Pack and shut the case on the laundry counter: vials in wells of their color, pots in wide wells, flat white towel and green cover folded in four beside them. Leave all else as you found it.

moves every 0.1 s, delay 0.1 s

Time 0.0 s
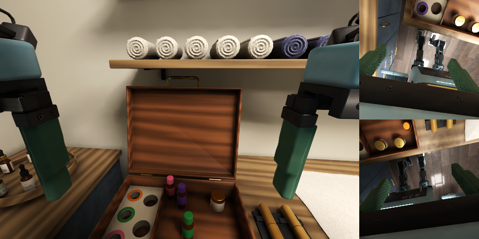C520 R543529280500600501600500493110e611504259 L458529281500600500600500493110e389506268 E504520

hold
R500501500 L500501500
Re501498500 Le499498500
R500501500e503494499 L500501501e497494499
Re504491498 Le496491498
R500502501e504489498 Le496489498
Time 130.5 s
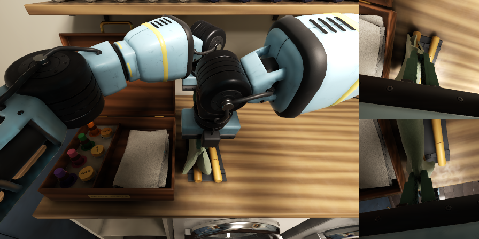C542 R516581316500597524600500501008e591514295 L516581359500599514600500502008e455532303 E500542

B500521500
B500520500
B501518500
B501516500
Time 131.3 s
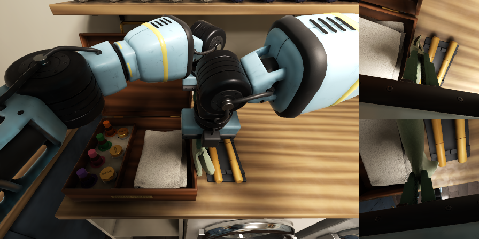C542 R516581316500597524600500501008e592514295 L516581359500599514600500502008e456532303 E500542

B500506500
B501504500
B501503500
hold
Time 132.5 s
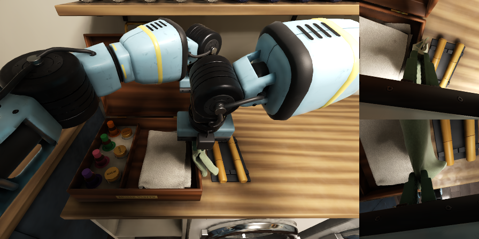C542 R510586315500597524600500501008e585516299 L509586359500599515600500502008e448534305 E500542

R461527498 L462526499
R465526498 L465525498
R467524498e464513508 L466524498
R467523499e464511505 L467523500
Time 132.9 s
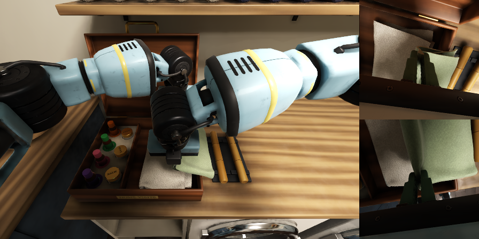C542 R495597314500597524600500501008e568522303 L494597357500599515600500501008e431539306 E500542

R467522499 L467523500
R469522499 L468522500
R471522499 L470522500
R476520500 L477520501
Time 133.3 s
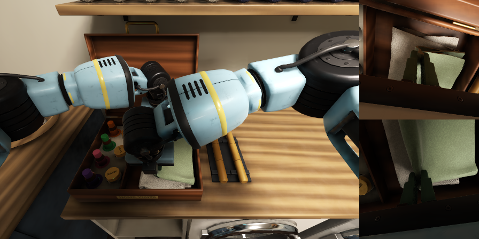C542 R480608314500597524600500501008e554528304 L479608357500599514600500502008e420543304 E500542

R482518500 L482518500
R486518499 L485518500
R487516499 L488516500
R491510500 L492511500
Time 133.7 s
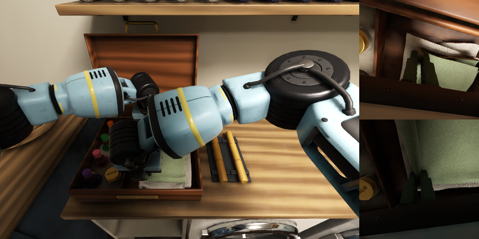C542 R474615314500597524600500501008e546534304 L473615357500599514600500501008e414547303 E500542

hold
hold
hold
R500501500500499500522 L500500501500500500522
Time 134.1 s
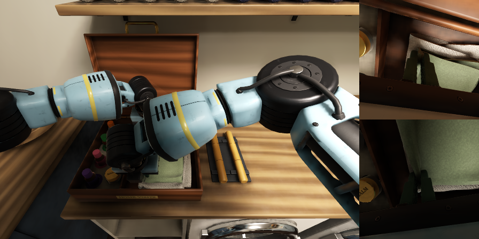C542 R473615314500597525600500501008e545535304 L473616357500599514600500501008e414548302 E500542

hold
hold
hold
R499500500 L499500500
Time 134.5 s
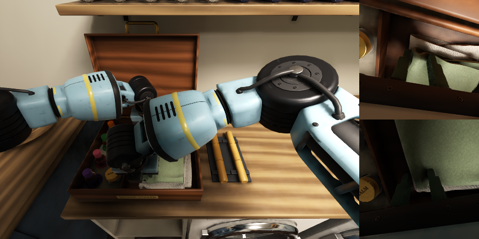C542 R473615314500597525600500502030e546535304 L473616357500599514600500501030e414548302 E500542

R491499500 L494499500
R484495500 L488497500
R487482500 L486493500
R495468501500501501540 L488488500
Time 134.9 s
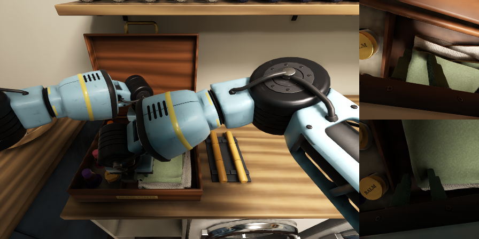C542 R469612313500597524600500502030e542534303 L469614357500599514600500501030e411547301 E500542

R506461503499502502540 L496479500
R516463504497503503540 L502473499
R529471509493508508540 L504470498
R539481514488513514535 L504471497500499500535
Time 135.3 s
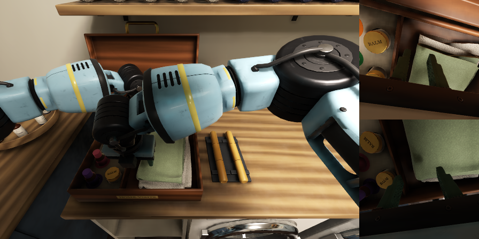C542 R475597316495598520600506495074e554527304 L468604357500599514600499501030e409542301 E500542

R545486516486515516500e571508504 L504470495501494498500
R546488516486516516500e570510497 L503470492503488496500e491482495
R544487516486516515500 L500470489504484495500
R544487517487515515500 L499470487504483494500
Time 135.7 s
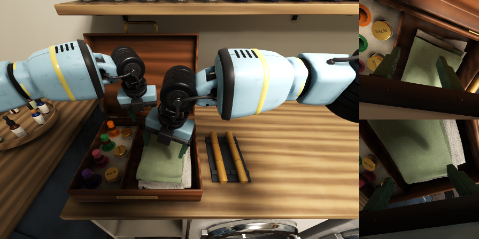C542 R495591323474597503592526469095e584531304 L469590354503598519598494517065e406535298 E500542

R545488517487515516500 L499471486503482493500
R545487518486515516500 L500471486503482493500
R545487518486515515500 L500471486504482493500
R544486519486516515500 L499470486504482493500
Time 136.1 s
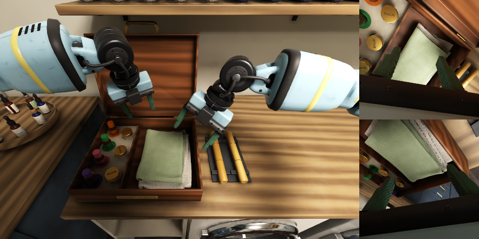C542 R514585330451587493574537444095e607540295 L469577347507596526589482542065e399529294 E500542

R541485522486516516500e533513478 L499471485504482493500
R538484526486517517500 L499470485504482493500
R530483530485517517500 L499471486504482494500
R521484532485517517500 L499472486503482494500
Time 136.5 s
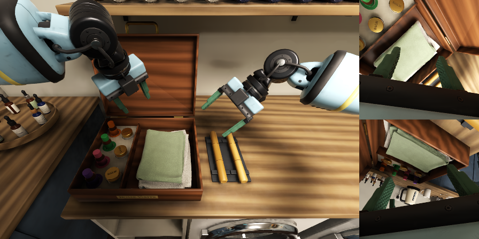C542 R530578342429570490547537420095e619546288 L469565341508593535572470562065e395523290 E500542

R512483533485517517500 L499471487504482493500
R506484533485517517500 L498470486504482493500e496483490
R500484535486517518500 L498470485504482493500e497480489
R496483537486517518500 L499470486504482493500e498482490
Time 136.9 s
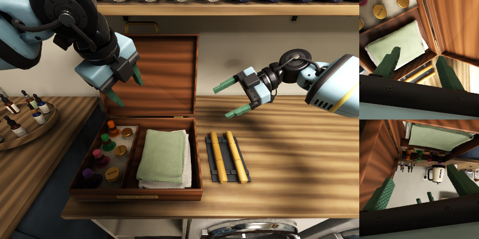C542 R533570358410544499513523404095e617551289 L468550334507590544546458578065e394516285 E500542

R492485539485517517500 L499472486503482494500
R489481541486518517500 L499469486504482494500
R488484542485518517500 L498472485504482493500
R488483542485517518500 L498471485504482493500
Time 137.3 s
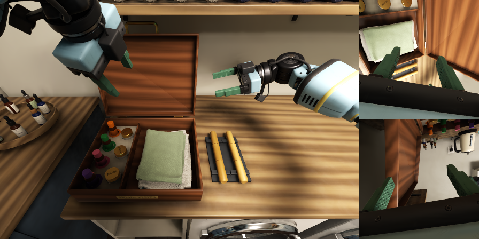C542 R530563373404524513487503401095e610556294 L468539329504587550523451584065e394509282 E500542

R488483543486517518500e478505512 L498470485504482493500
R489485540487517516500 L498472487504483494500
R493491525491511510500 L499483492502490497500
R497498509 L500494497501497499500
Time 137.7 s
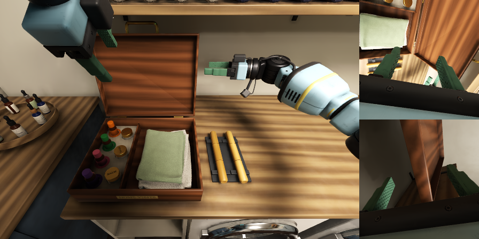C542 R525557389405507531469480407095e601557299 L467528324499584555499445584065e396503278 E500542

R500500502
L500500500500500500500
R498500500
R488500503
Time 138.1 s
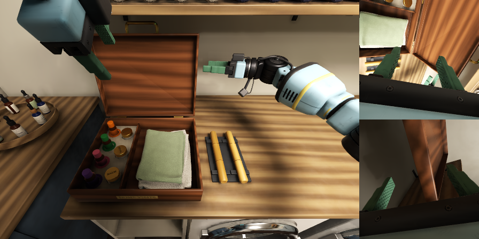C542 R525557389405507531468480407095e601557299 L467528323499584555499445584065e396502278 E500542

R476501507501501500500
R470501509
R471501509
R472500509
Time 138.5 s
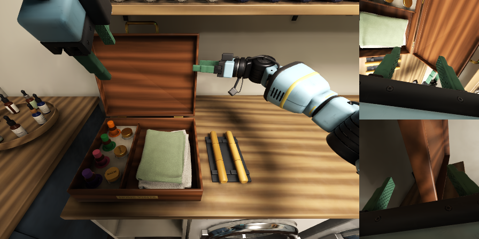C542 R514557392406507532467480408095e592557302 L467528323499584555499445584065e396502278 E500542

R474500506502500500500
R483496491508498500500
R494493475514495500465
R501493466516494501500
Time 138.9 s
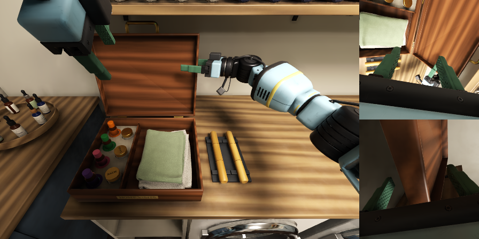C542 R506556389404503529471491405091e591559302 L467528323499584555499445584065e396502278 E500542

R501495464517493501500
R499498463517493500500
R497500463517493499500e519511489
R497502464517493499500
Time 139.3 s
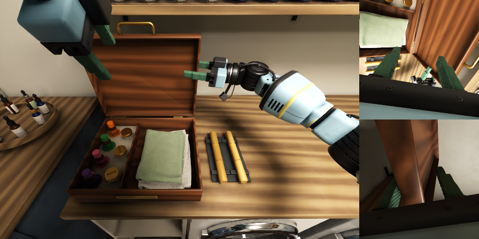C542 R507554374402497520480516403060e601565297 L467528323499584555499445584065e395503278 E500542

R498504464517493499500
R499507464517493498500
R499508465517493498500
R500511467517493497500
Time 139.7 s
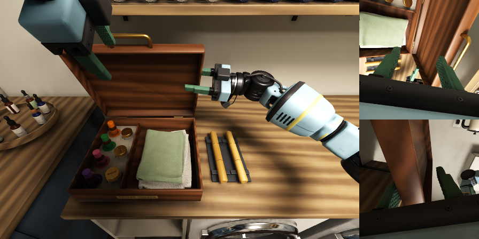C542 R506557358401496510489540409060e607571292 L467528324499584555499445584065e395503278 E500542

R500512470516494497500 L500501501
R500508481510496498500 L500507505
L500514510
L499518512
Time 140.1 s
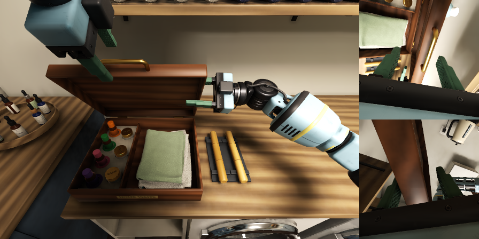C542 R506561350400498503496555416060e610574289 L467531326499584555499445584065e395504280 E500542

L499519512
L499518512499500500500
R500499501 L500516511e500506504
L500510507e498503501
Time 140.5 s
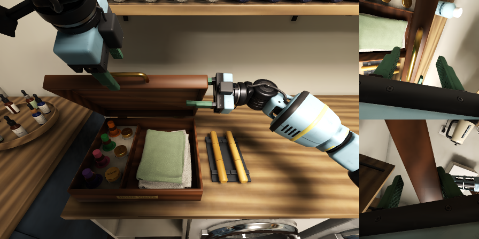C542 R506561350400498503496554416060e610574289 L467539331499584554499446584065e395508282 E500542

L500503502
hold
L500500500500500500460
L500500500500500500460
L500500500500500500460
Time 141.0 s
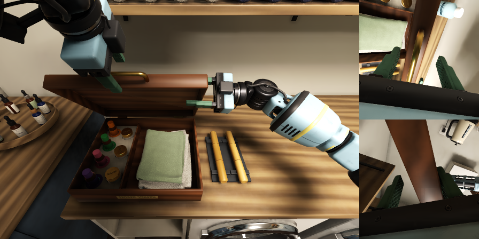C542 R506560350400498503496554416060e610574289 L467539331499584554499446584053e395508282 E500542

L500500500500500500460
L500500500500500500469
hold
hold
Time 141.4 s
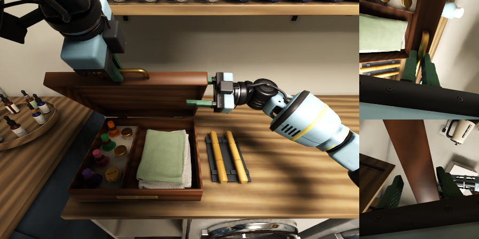C542 R506560350400497503496554416060e610574289 L467539331499584554499446584010e395508282 E500542

hold
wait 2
R517501499500500500515e511498493 L500500501500499500506
R535501498e521497486
R543501495e525498481
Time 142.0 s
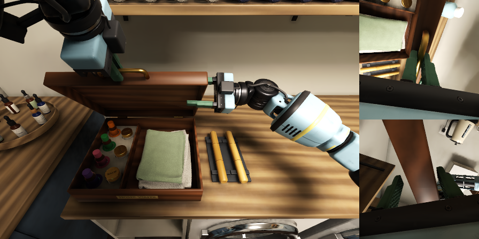C542 R512561350400498503496554416075e614574286 L467539331499584554500446584010e395508282 E500542

R540501490e524499479 L500503498
R537501483e526498475 L500513483495499499500
R535502477 L500526468489499499500
R533501475 L500533462486499499500
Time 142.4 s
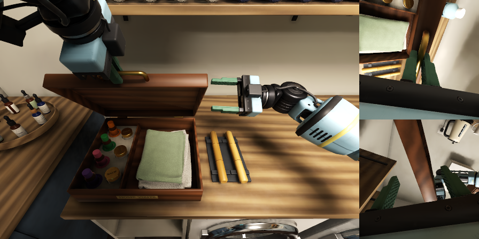C542 R528561344400498503496554416075e626573276 L467543326499587550499450587010e394509282 E500542

R530500477 L500536462485499499500
R519500486 L500538464485499499500e496511503
L500539467485499499500e496512504
L501541470485499499500e497515506
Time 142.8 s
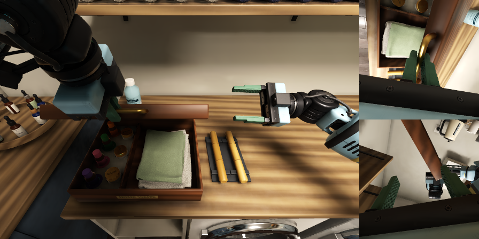C542 R539561337400498503496554416075e632572268 L467558310499595531499469595010e392514283 E500542

L501542472486499499500
L501544475486499499500
L501545478486499500500
L501543483488499500500
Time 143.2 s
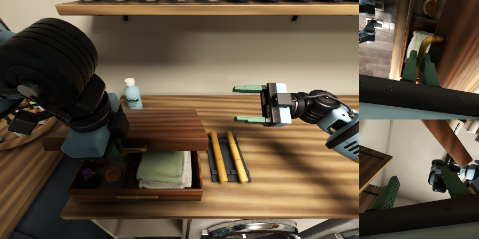C542 R539561336400498503496554416075e632572268 L468579296500600508499492600010e391523287 E500542

L501541487492499499500e501522507
L501538491496499499500e500518505
L501535494e501517505
L501529497e501515504
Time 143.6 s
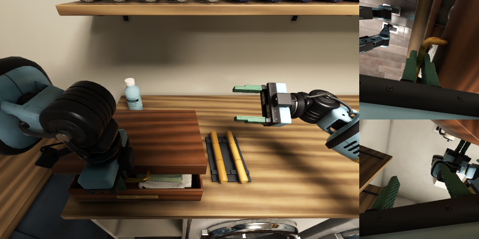C542 R539561337400498503496554416075e632572268 L468593291500600500498500600010e391531290 E500542

L501524499
L501519501
L501517501
L501511502
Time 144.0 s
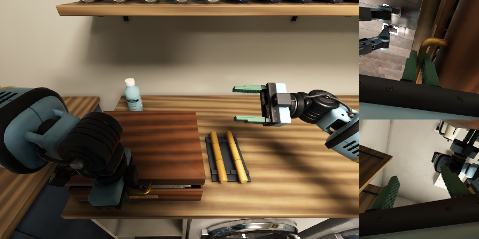C542 R539561337400498503496554416075e632572268 L468604289500600500499500600010e392537291 E500542

L501507503
L501504503
L501504504
L501504504
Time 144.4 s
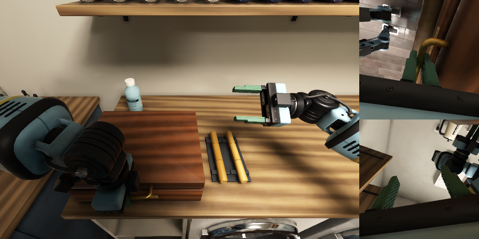C542 R539561337400498503496554416075e632572268 L468607289500600500499500600010e392538292 E500542

L501504504
L501503504
L501503504
L501502504
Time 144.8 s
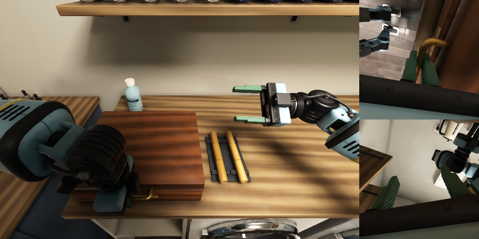C542 R539561337400498503496554416075e632572268 L468609289500600500499500600010e392540292 E500542

hold
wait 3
R501501501
R501501502
R501501502
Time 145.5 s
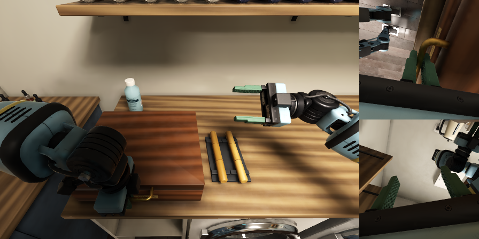C542 R539562337400498503496554416075e632572268 L468609289500600500499500600010e392540292 E500542

hold
hold
L500500501500500500500
hold
hold
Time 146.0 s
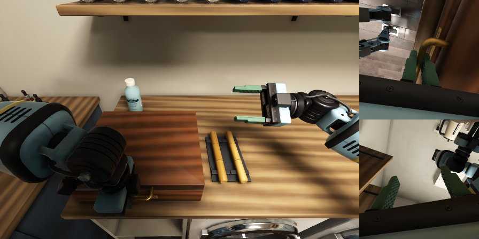C542 R539562337400497503496554416075e632572268 L468609289500600500499500600010e392540292 E500542

hold
L500500500
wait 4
L500500500500500500514
hold
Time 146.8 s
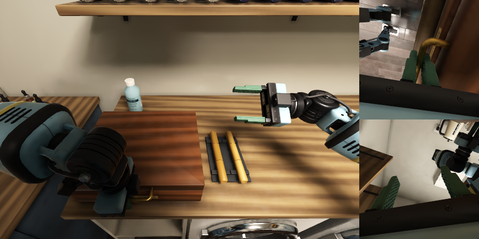C542 R539562337400497503496554416075e632572268 L468609289500600500499500600010e392540292 E500542

hold
hold
L500492501
L501479503500499500500
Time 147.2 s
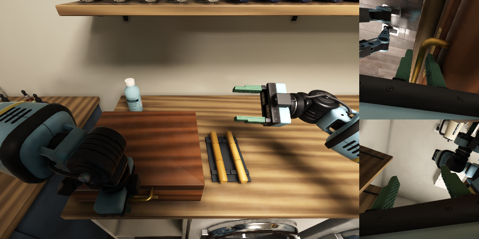C542 R539562337400498503496554416075e632572268 L468609288500600500499500600024e392539291 E500542

L501470504
L500468503
L494468504500500500536
L485466506e484482484
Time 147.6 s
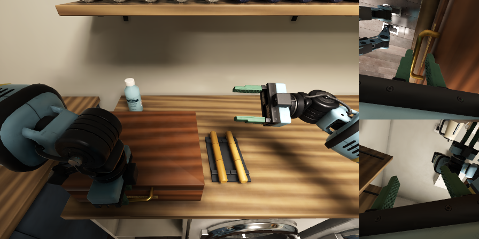C542 R539562337400497503496554416075e631572268 L467596290500600500498500600024e390532289 E500542

L476466509e476483477
L470465512
L474474510
L487487505
